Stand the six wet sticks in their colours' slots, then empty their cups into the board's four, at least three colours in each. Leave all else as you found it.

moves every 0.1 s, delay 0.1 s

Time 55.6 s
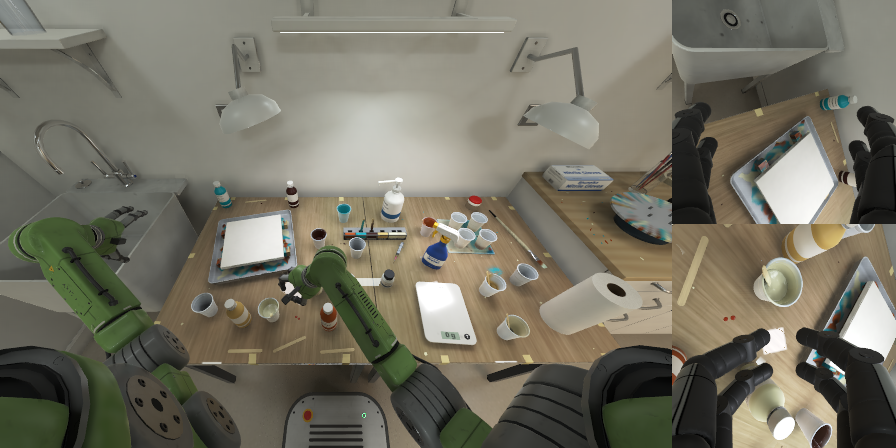C548 R455667324449585515433450554022t518481646i518519646m482519647r482481646e534624254 L339628353470571564529443577126t518574647i518426647m482426647r482574647e413611267 E500548

R485510490499496503500
R494505494
hold
hold
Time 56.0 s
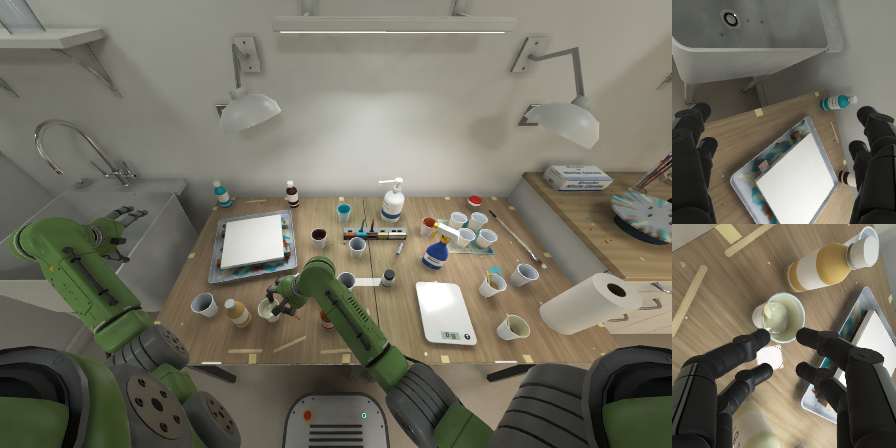C548 R451670321446583512432449553022t518481646i518519646m482519647r482481646e533625254 L339627353470571564529443577126t518574647i518426647m482426647r482574647e413611267 E500548

hold
hold
hold
hold
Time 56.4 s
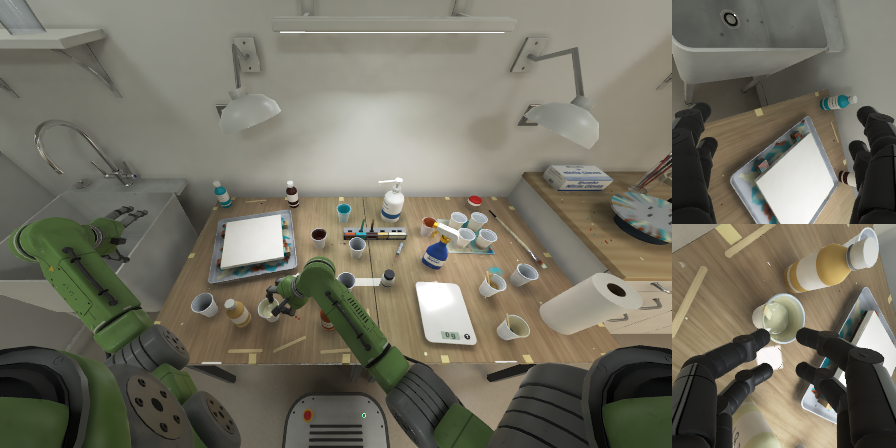C548 R451670321446583512432449553022t518481646i518519646m482519647r482481646e533625254 L339628353470571564529443577126t518574647i518426647m482426647r482574647e413611267 E500548

R502500499
hold
hold
hold
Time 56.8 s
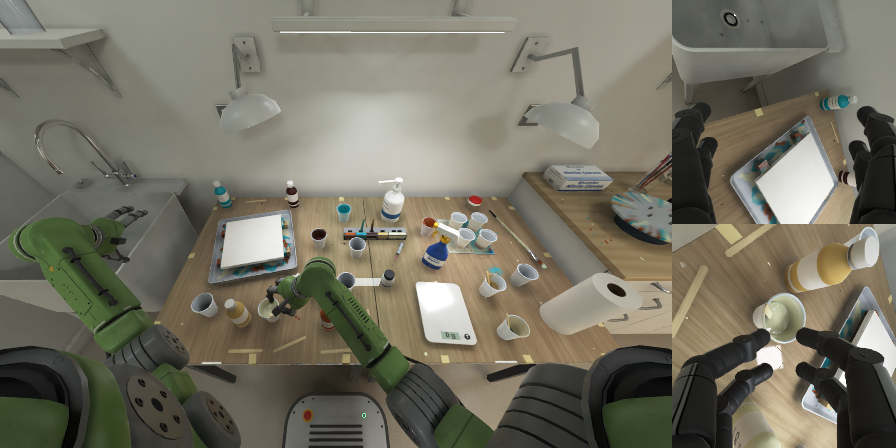C548 R451670321446583512432449553022t518481646i518519646m482519647r482481646e534625254 L339627353470571564529443577126t518574647i518426647m482426647r482574647e413611267 E500548

R496504488500499500500e501496496
R490509477500498500500e502498492
R486513472e502502491
R485515474500499501500e501505493
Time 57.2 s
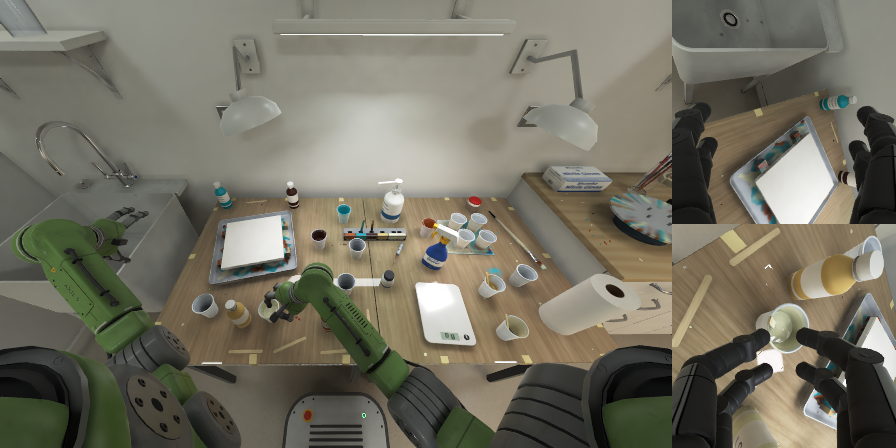C548 R448674315446584511431449551022t518481646i518519646m482519647r482481646e534626251 L339629353470571564529443577126t518574647i518426647m482426647r482574647e413612267 E500548

R486516483500499501500e498506498 Le499499501
R488517492
R493510497
hold
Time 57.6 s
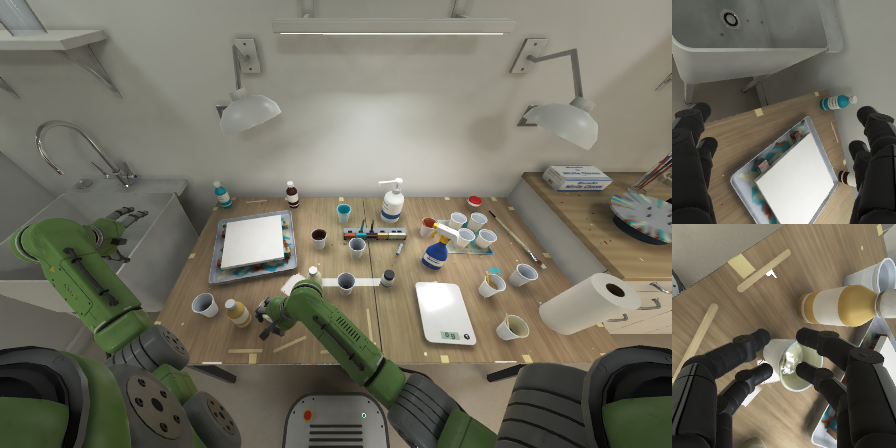C548 R442680309446583511431449551022t518481646i518519646m482519647r482481646e533627251 L339628354470571564529443577126t518574647i518426647m482426647r482574647e413611267 E500548

hold
hold
hold
hold
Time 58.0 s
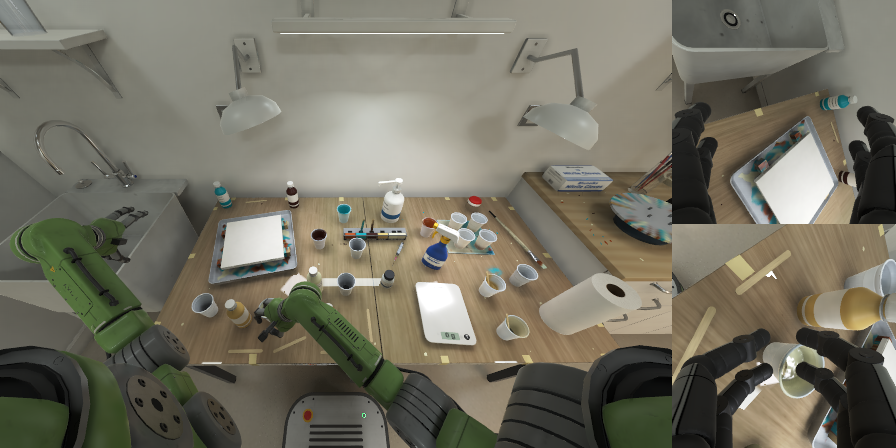C548 R442681309446583511431448551022t518481646i518519646m482519647r482481646e533627251 L339628353470571564529443577126t518574647i518426647m482426647r482574647e413611267 E500548

R500500500t500504500i500495500m500495500r500504500
R500500500499500500500
Rt500504500m500495500
Rt500504500i500495500m500495500r500504500
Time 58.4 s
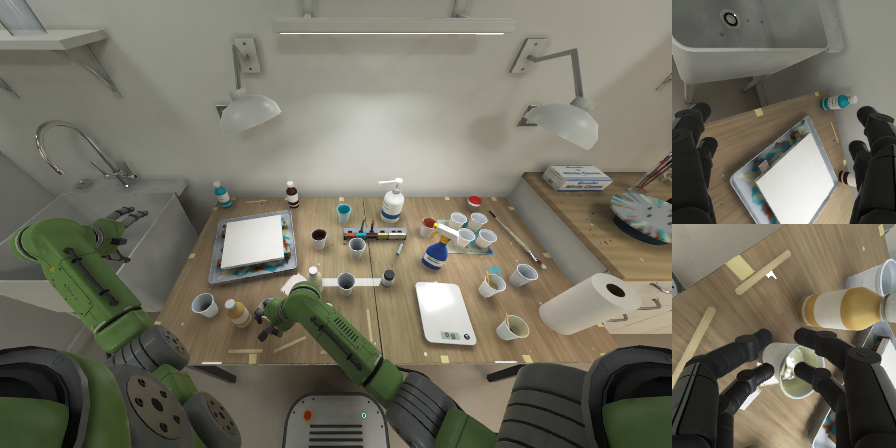C548 R442681309446583510431449551015t518484646i518515646m482515647r482484646e533627251 L339628353470571564529443577126t518574647i518426647m482426647r482574647e413611267 E500548

Rt500504500i500495500m500495500r500504500
Rt500504500i500495500m500495500r500504500
Rt500504500i500495500m500495500r500504500
Rt500504500i500495500m500495500r500504500
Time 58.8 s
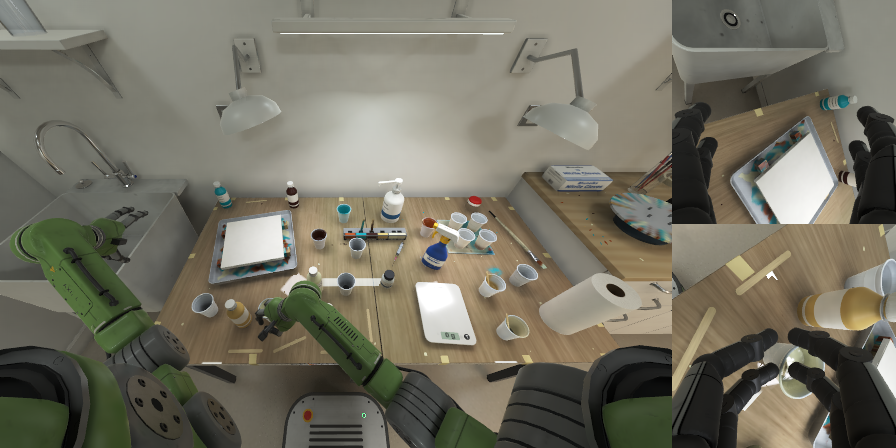C548 R442681309446583510431449551004t518489646i518510647m482509647r482488646e533627251 L339628353470571564529443577126t518574647i518426647m482426647r482574647e413611267 E500548

Rt500504500i500495500m500495500r500504500
Rt500504500i500496500r500504500
Rt500504500m500499499r500500501
Rt500502499i500495498m500494497r500505498
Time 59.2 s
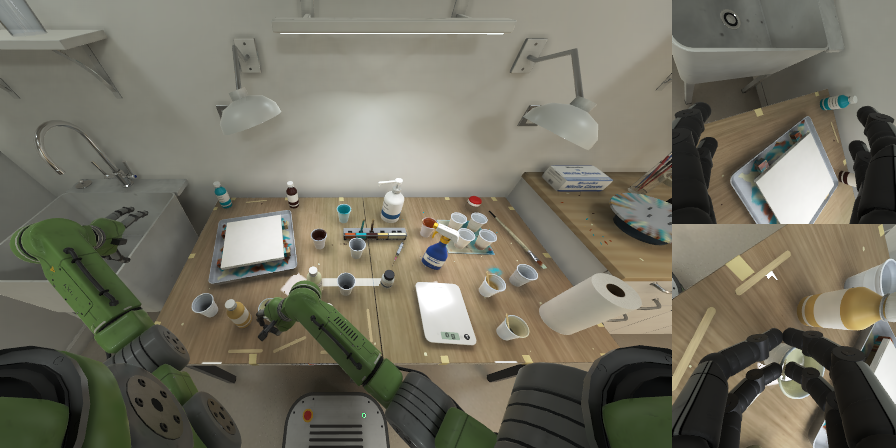C548 R442681309446583510431449551000t518493647i518506647m482507647r482491647e533627251 L339628353470571564529443577126t518574647i518426647m482426647r482574647e413611267 E500548

Rt500502498i500495497
hold
hold
hold
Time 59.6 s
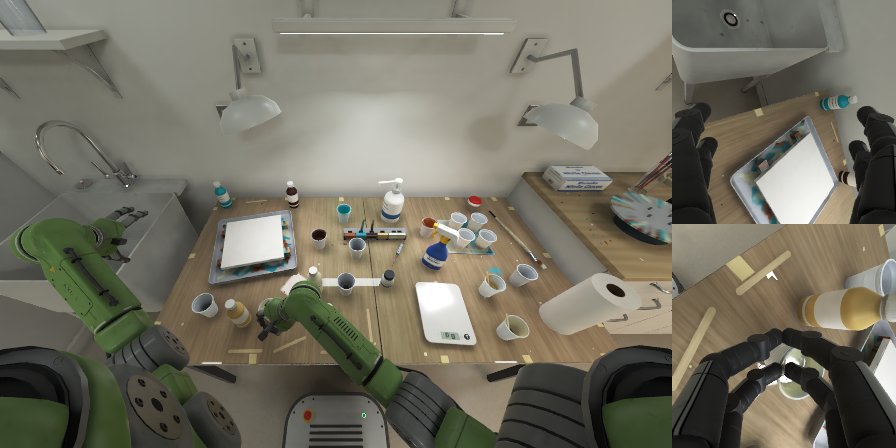C548 R442681309446583510431449551000t518492646i518505646m482506647r482491646e533627251 L339628353470571564529443577126t518574647i518426647m482426647r482574647e413611267 E500548

hold
hold
hold
hold
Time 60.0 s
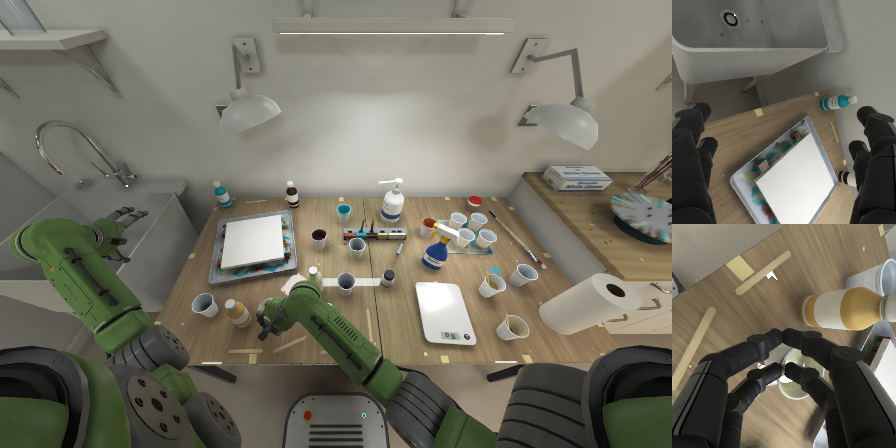C548 R442681309446583510431449551000t518492646i518505646m482506647r482491646e533627251 L339628353470571564529443577126t518574647i518426647m482426647r482574647e413611267 E500548

R501498499
R501489499
R501480499501500500500
R501473499
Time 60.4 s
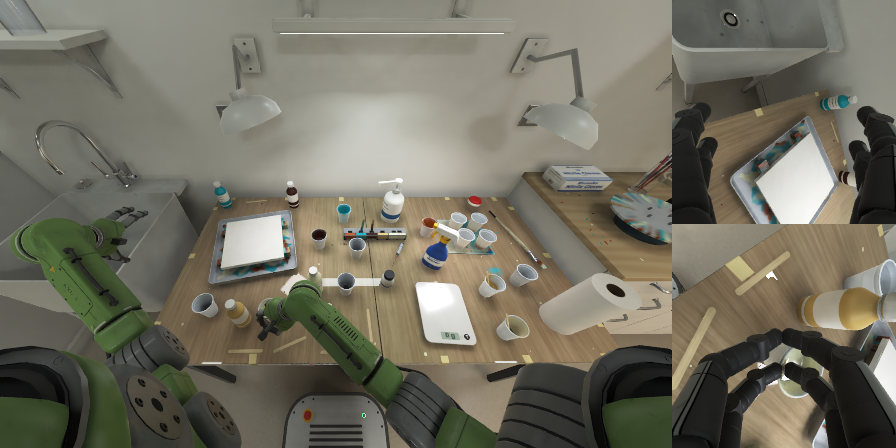C548 R442676309446583510431449551000t518492646i518505646m482506647r482491646e533626251 L339628353470571564529443577126t518574647i518426647m482426647r482574647e413611267 E500548

R501470499
R501462499
R501455499
R500448499
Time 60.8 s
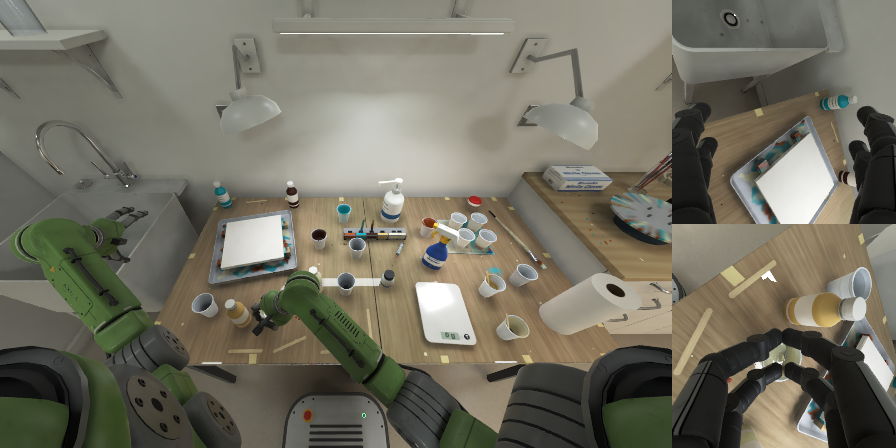C548 R442663309446583511431448551000t518492646i518505646m482506647r482491646e533621251 L339628353470571564529443577126t518574647i518426647m482426647r482574647e413611267 E500548

R500445499
R501449499
R501455499
R501466499
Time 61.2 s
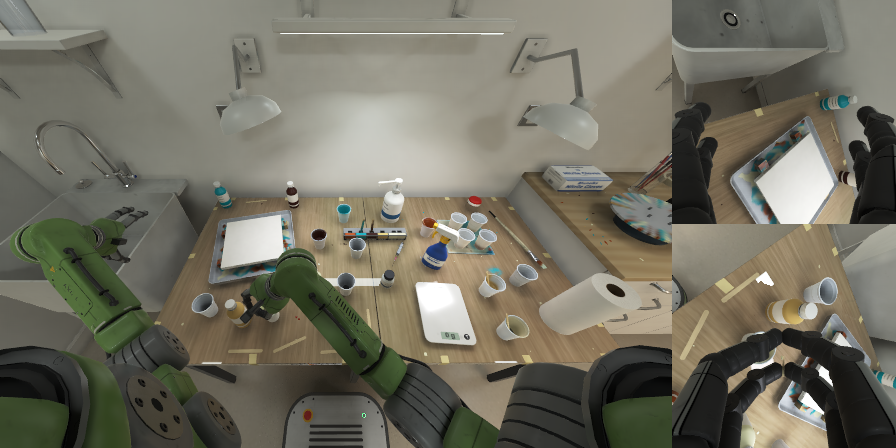C548 R442641309446583511431448551000t518492646i518505646m482506647r482491646e530614254 L339628354470571564529443577126t518574647i518426647m482426647r482574647e413611267 E500548

R501478499
R501489499
hold
hold
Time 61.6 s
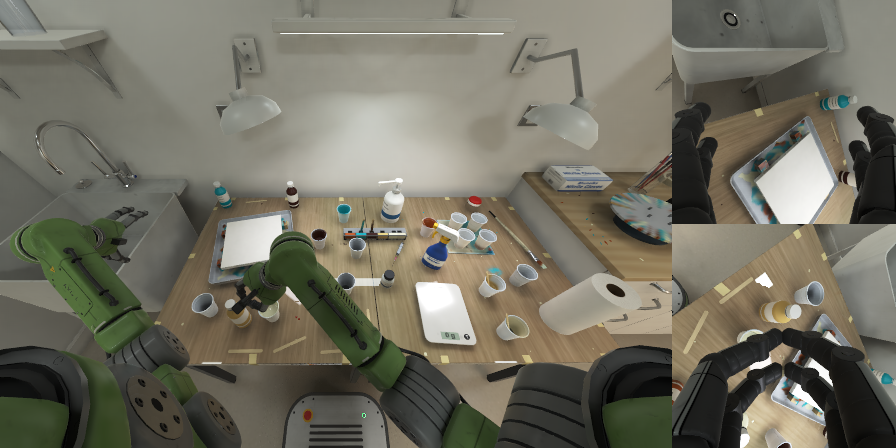C548 R442633309446583511431449551000t518492646i518505646m482506647r482491646e529611255 L339628353470571564529443577126t518574647i518426647m482426647r482574647e413611267 E500548

hold
hold
hold
hold
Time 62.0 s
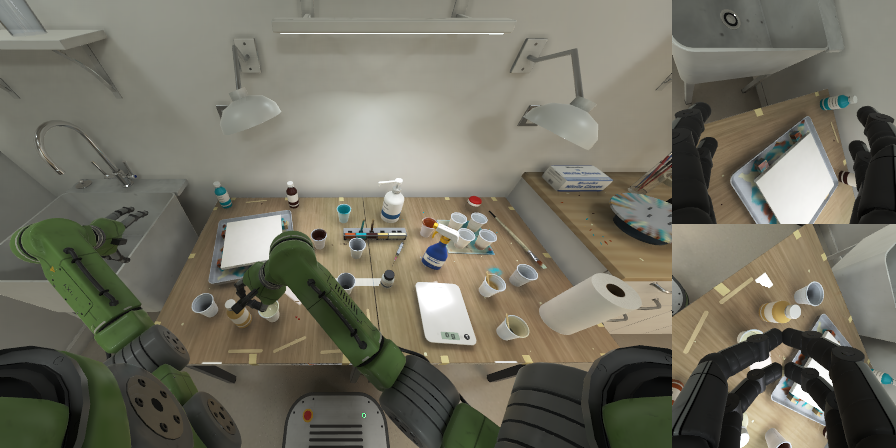C548 R442633309446583511431449551000t518492646i518505646m482506647r482491646e529611255 L339628353470571564529443577126t518574647i518426647m482426647r482574647e413611267 E500548

Rt500502499 B500499500
B500494500
B500486500
B500477500
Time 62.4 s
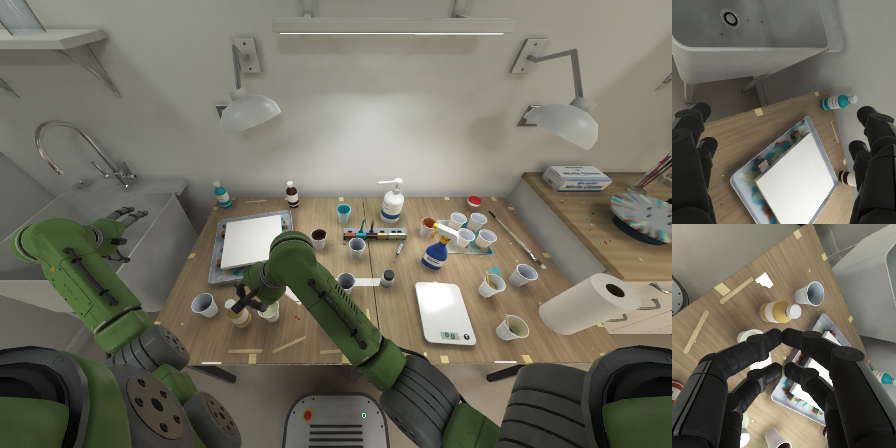C548 R443633309446584511431449551000t518492646i518505646m482506647r482491646e531611255 L340629353470571564528443577126t518574647i518426647m482426647r482574647e415611267 E500548

B500468500
B499459500
B499452500
B500446500
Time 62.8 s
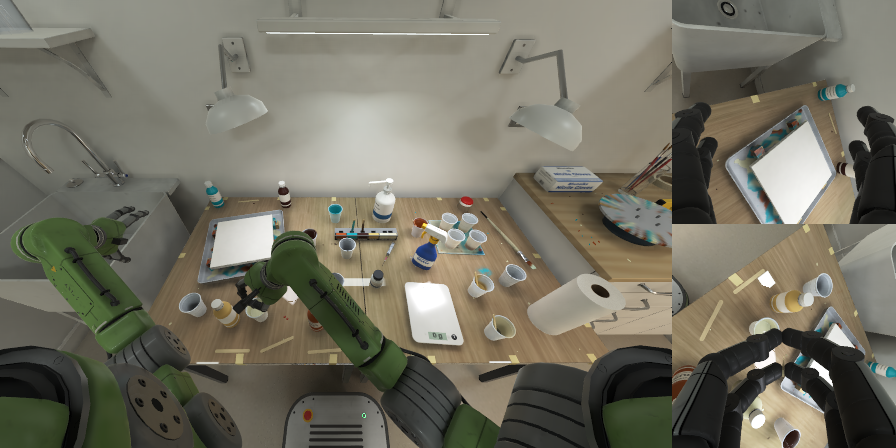C548 R443633309446583511431449551000t518492646i518505646m482506647r482491646e530611254 L340628353470571564529443577126t518574647i518426647m482426647r482574647e415611267 E500548

B500441500
B500436500
B500433500
B500431500
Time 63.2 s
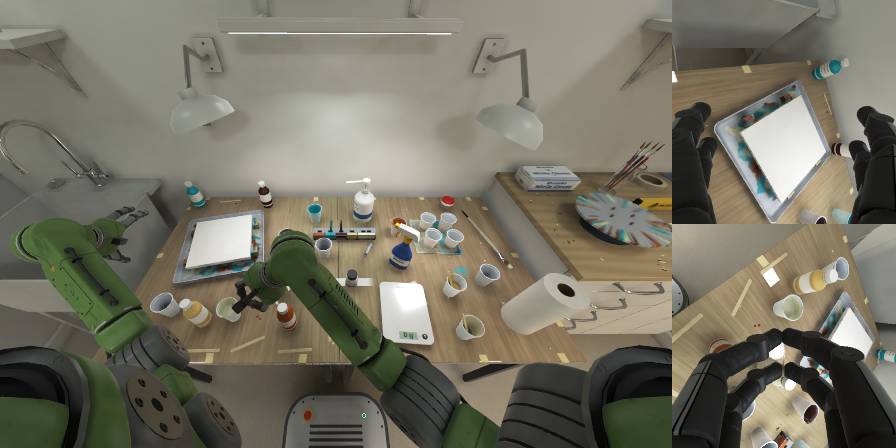C548 R442633309446583511431449551000t518492646i518505646m482506647r482491646e529611255 L339628354470571564529443577126t518574647i518426647m482426647r482574647e414611267 E500548

B499430500
B499430500
Rt500502499 B499432500
B500435500
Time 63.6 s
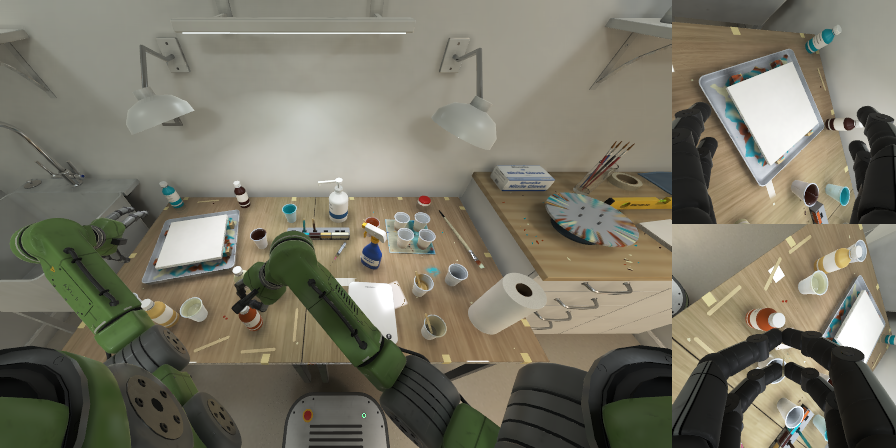C548 R442633309446583511431448551000t518492646i518505646m482506647r482491646e532611255 L339628353470571564529443577126t518574647i518426647m482426647r482574647e417611267 E500548

B500439500
B500445500
B500452500
B500459500
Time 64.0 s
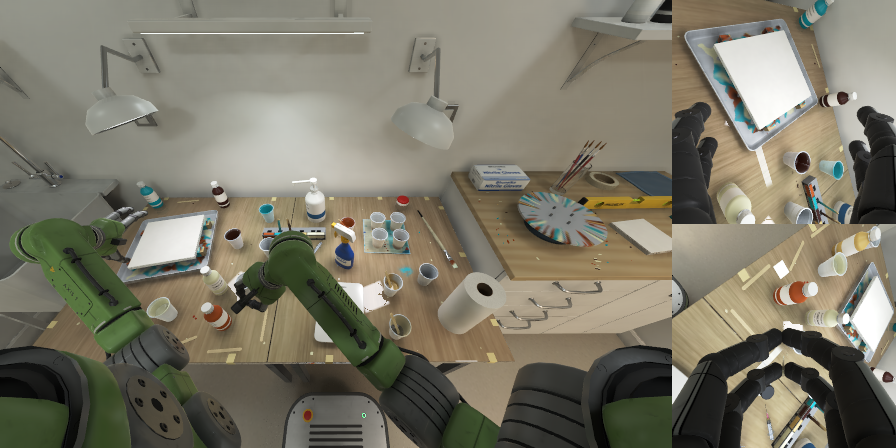C548 R441633309445583510431448551000t518492646i518505646m482506647r482491646e527611255 L338628353469571564529443577126t518574647i518426647m482426647r482574647e412611267 E500548

B500466501
B499475500
B500484500
B500493500
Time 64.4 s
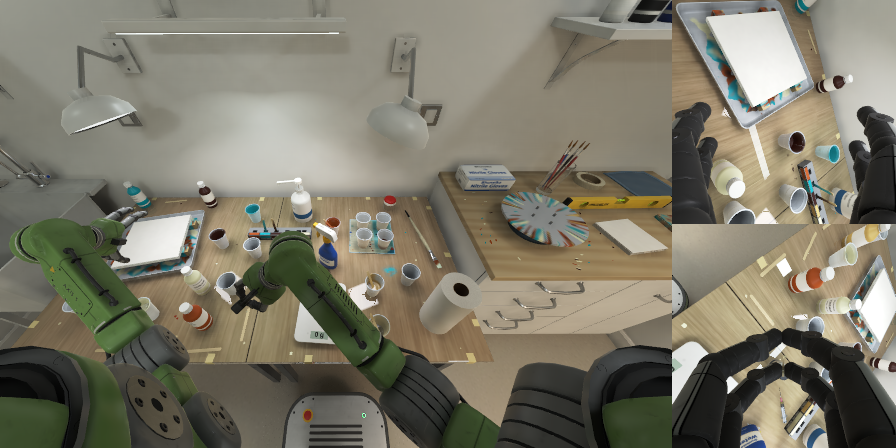C548 R441633309445583511431448551000t518492646i518505646m482506647r482491646e527611255 L338627353469571564529443577126t518574647i518426647m482426647r482574647e412611267 E500548

B504497500
B512497500
B523494500
B532491500
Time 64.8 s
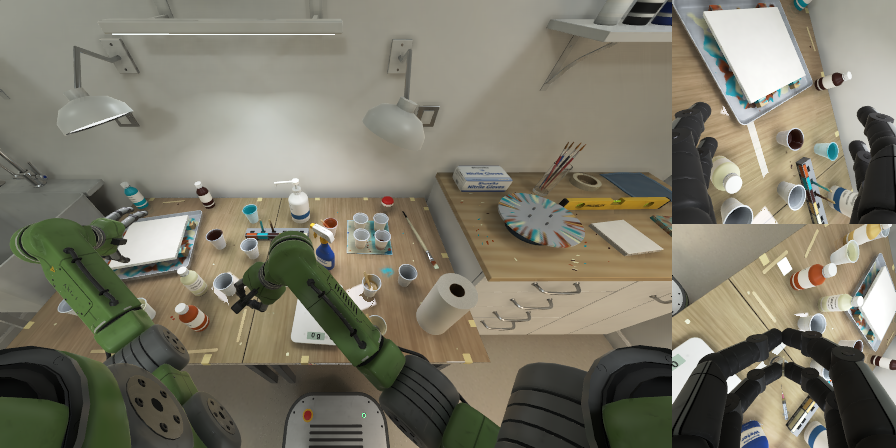C548 R442633310446583511431448551000t518492646i518505646m482506647r482491646e530611259 L339628354470571564528443577126t518574647i518426647m482426647r482574647e415611271 E500548

B539487499
B546485499
B551484500
B554484500
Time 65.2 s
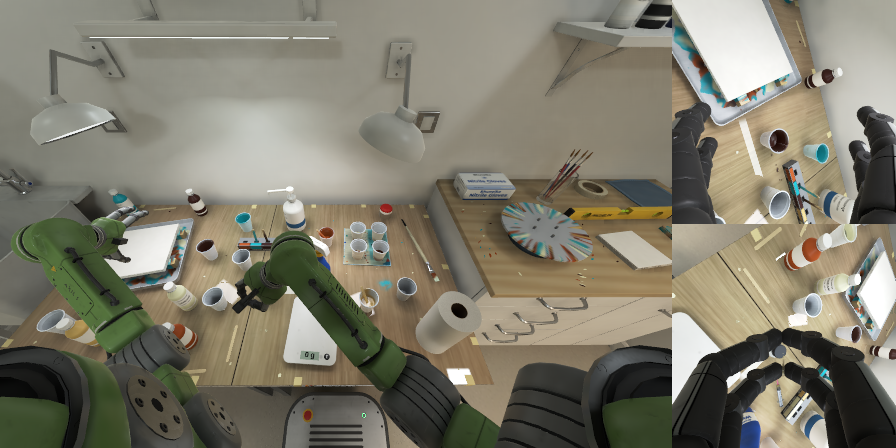C548 R442633310446583511431448551000t518492646i518505646m482506647r482491646e528611255 L339628354470571564529443577126t518574647i518426647m482426647r482574647e413611267 E500548

B554483500
B554483499
B553484499
B549485499
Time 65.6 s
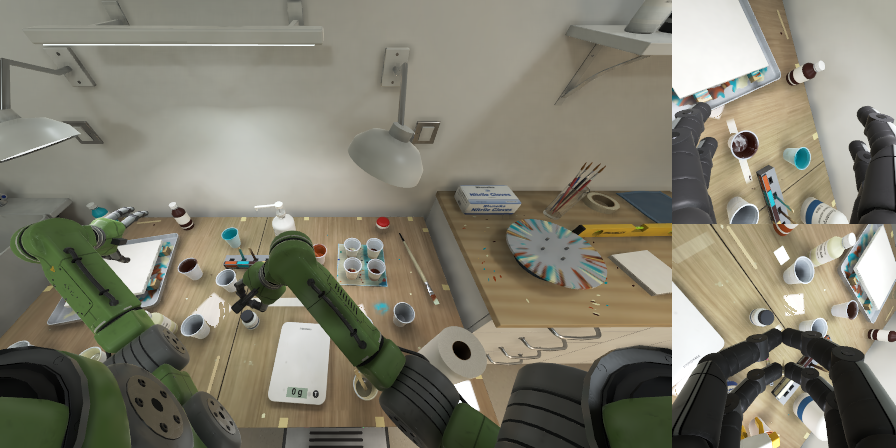C548 R442633309446583510431449551000t518492646i518505646m482506647r482491646e529611255 L339628353470571564529443577126t518574647i518426647m482426647r482574647e414611267 E500548

B543487500
B536489500
B529491500
B520494500
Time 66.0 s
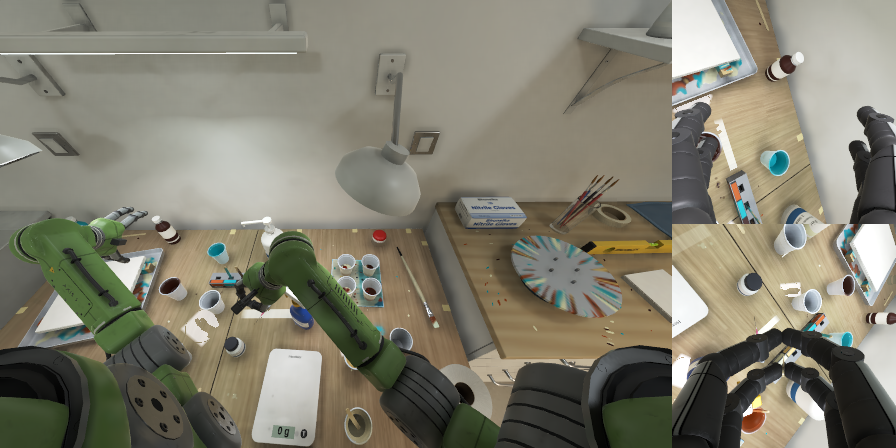C548 R441633308446583510431449551000t518492646i518505646m482506647r482491646e528611253 L339628352470571563529443577126t518574647i518426647m482426647r482574647e413611265 E500548

B510497500
hold
hold
hold
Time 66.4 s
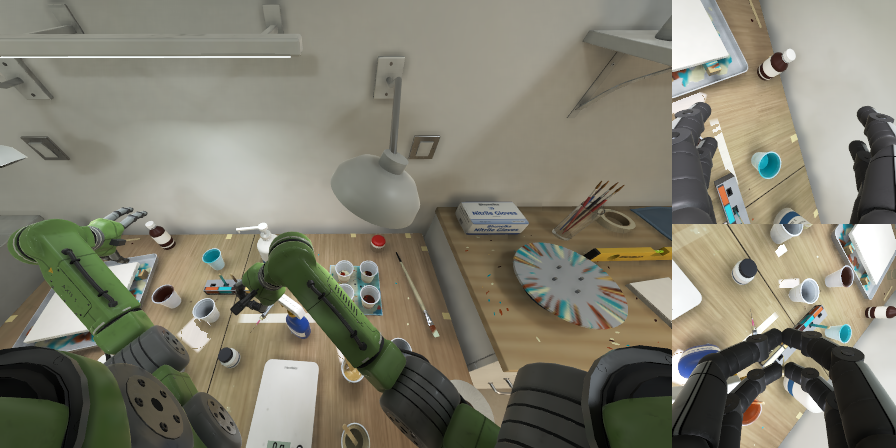C548 R441633308446583510431449551000t518492646i518505646m482506647r482491646e528611254 L339628353470571564529443577126t518574647i518426647m482426647r482574647e413611266 E500548

hold
hold
hold
hold
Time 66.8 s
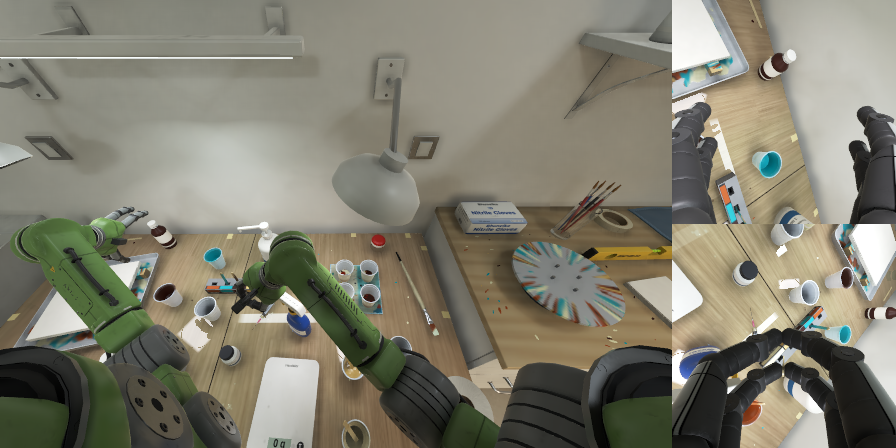C548 R442633309446583510431449551000t518492646i518505646m482506647r482491646e529611255 L339628354470571564529443577126t518574647i518426647m482426647r482574647e413611267 E500548

hold
hold
hold
hold
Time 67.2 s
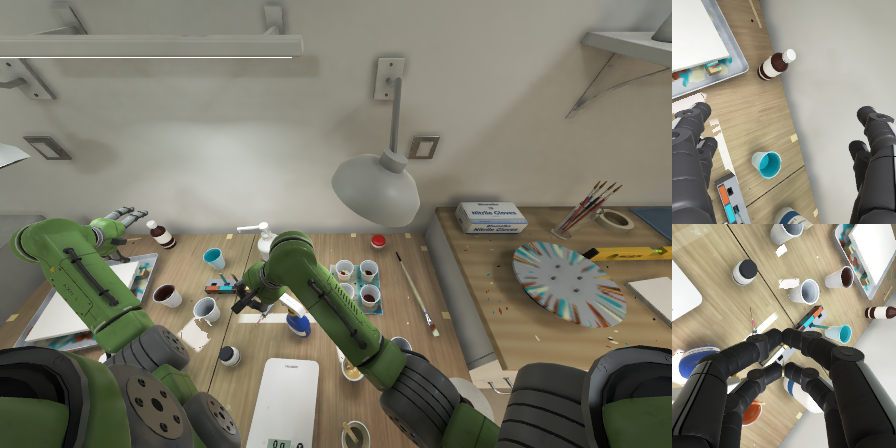C548 R442633309446583511431449551000t518492646i518505646m482506647r482491646e529611255 L339628353470571564529443577126t518574647i518426647m482426647r482574647e413611267 E500548

R501501501499501500500
R502507509495507499500e494504507 Le499499500
R502513518490515499500e491503513
R501511527485522498500e487495519 L501499499
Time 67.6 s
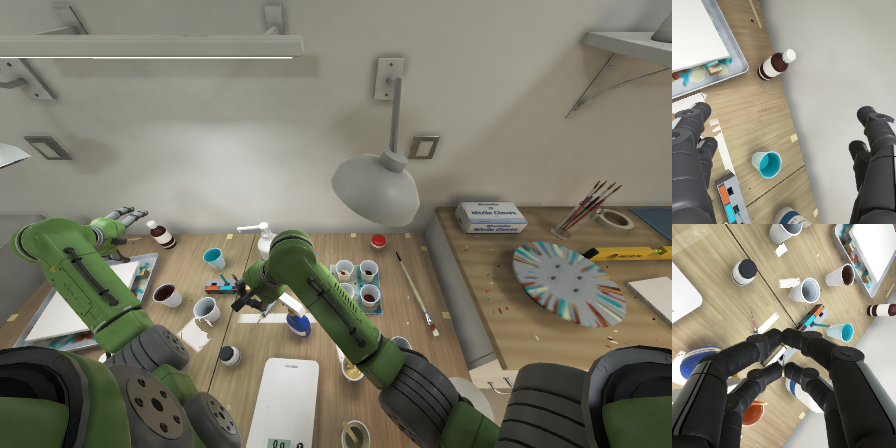C548 R442636313448585510437454562000t518492646i518505646m482506647r482491646e526611258 L339627354470571564529443577126t518574647i518426647m482426647r482574647e413610267 E500548

R501506533481527498500
R502505536480529497500
R503507535481529497500
R503518532483526498500
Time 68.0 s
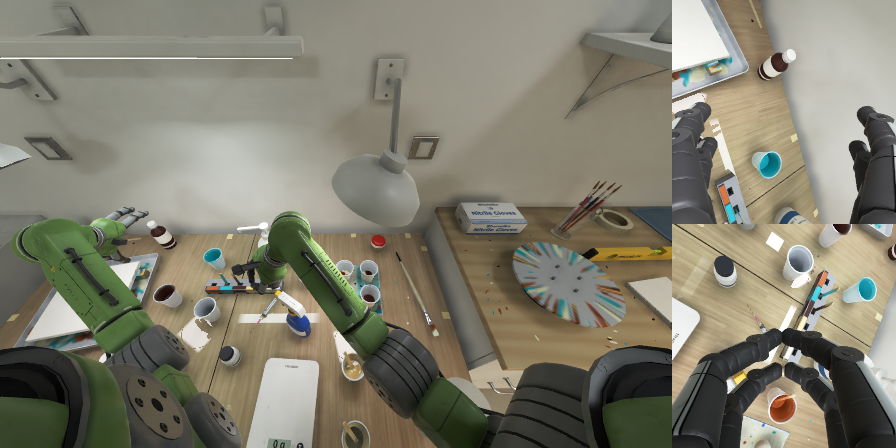C548 R442640326454589505463476590000t518492646i518505646m482506647r482491646e520605269 L339628353470571564529443577126t518574647i518426647m482426647r482574647e414610267 E500548

R502532527485523498500
R502539519489517499500
R502539513493512499500
R502531507496507500500
